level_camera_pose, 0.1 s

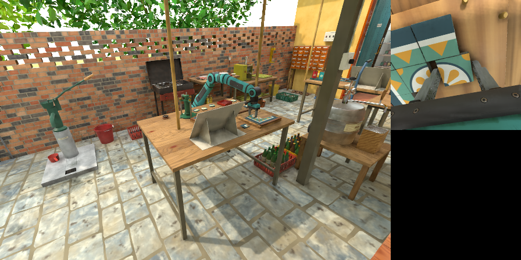R 501 660 1546, 0 100 0, -51 0 86, 63. Base. Camera 697, -2 45 89, 100 5 0
R625665637500600500449500586063 B500500500

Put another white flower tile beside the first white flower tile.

R625665637501600499449502586072
